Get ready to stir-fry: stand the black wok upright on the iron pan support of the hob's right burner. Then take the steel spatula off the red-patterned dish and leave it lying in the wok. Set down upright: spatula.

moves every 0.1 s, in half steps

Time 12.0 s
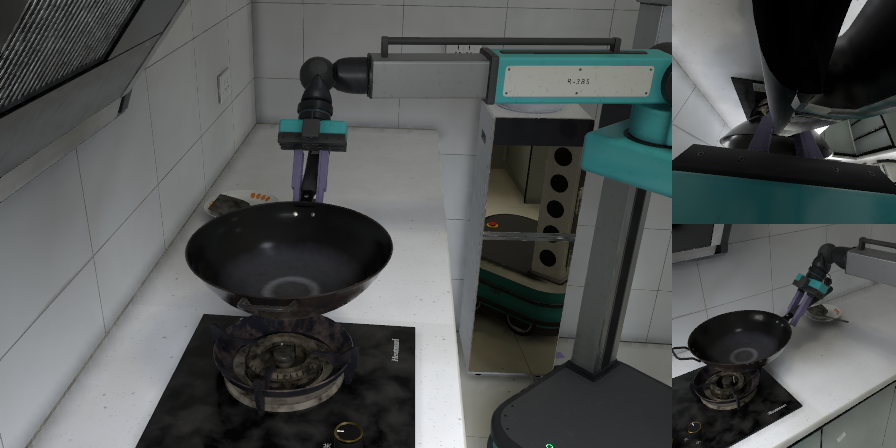C524 R489631546493577437599499489032e519577594

R485494405
R488506425
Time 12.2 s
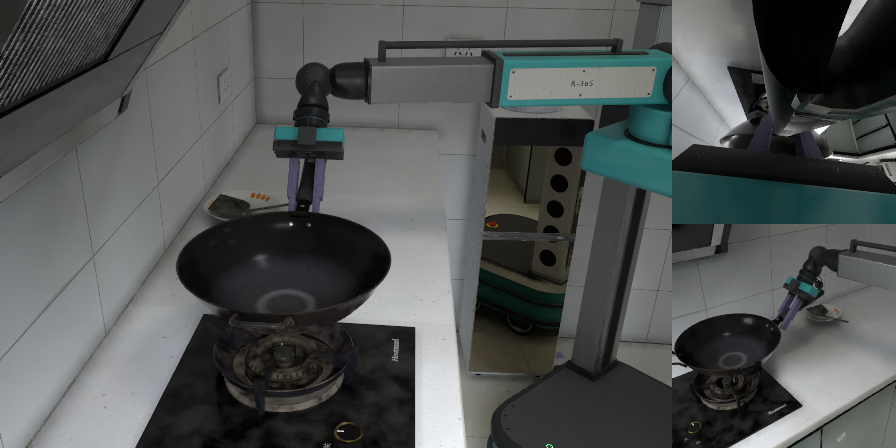C524 R487632536493577436599499489032e517577586

R492520451
R498534474
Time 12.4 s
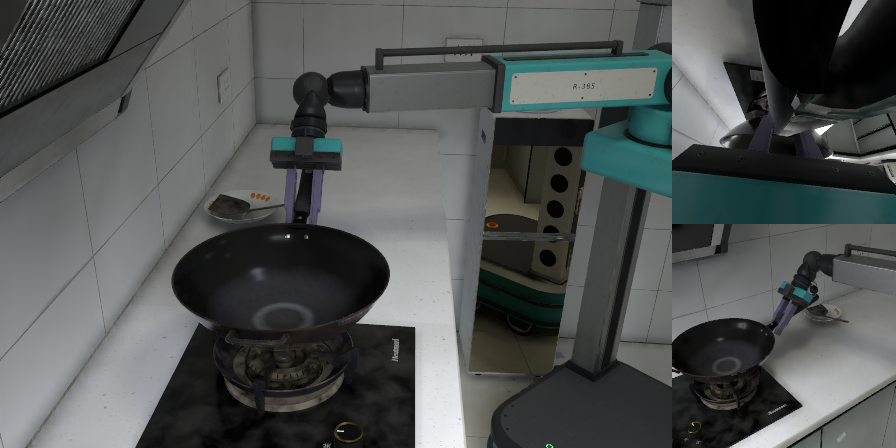C524 R486636532494577436599499489032e516580581

R500540490
R501540496
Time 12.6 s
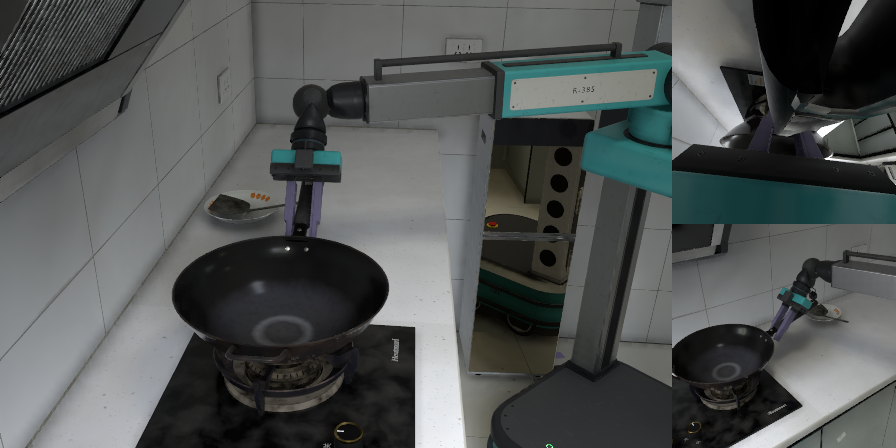C524 R486642531494577436599499489032e516585580

R502530498484498500500
R502516500488500500500
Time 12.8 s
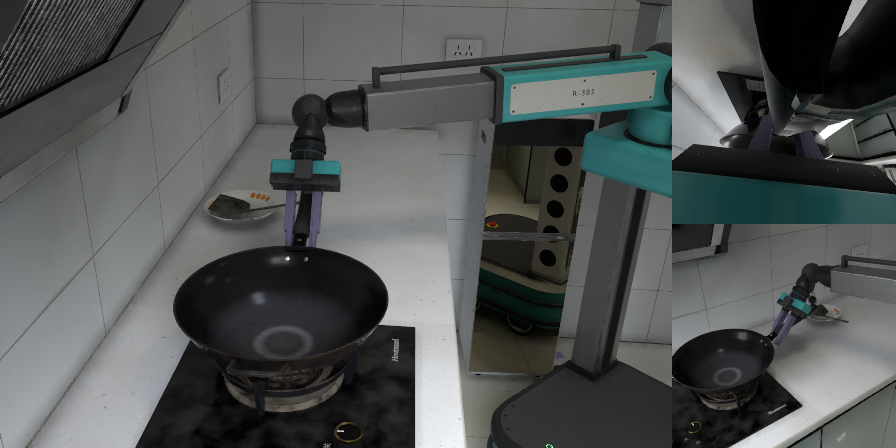C524 R486645531494577436599499490032e515589580

R502502500492500501500
R502500502496500501500
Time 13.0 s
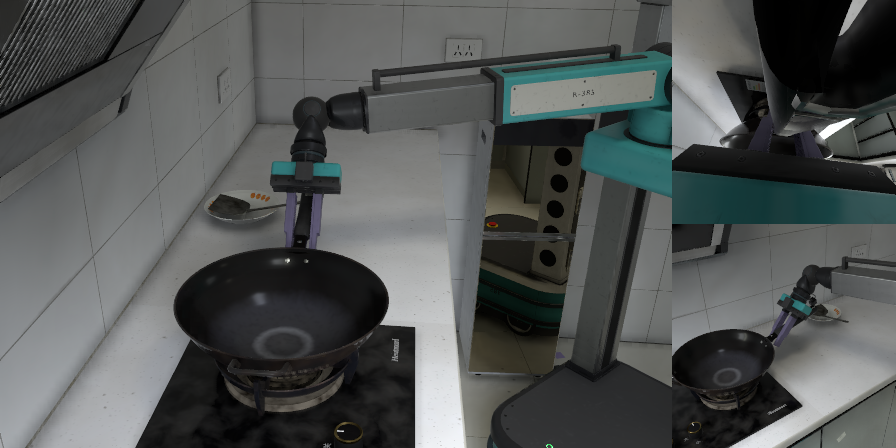C524 R486646531494576436599500490032e515590580

R502498502500500498500
hold
hold
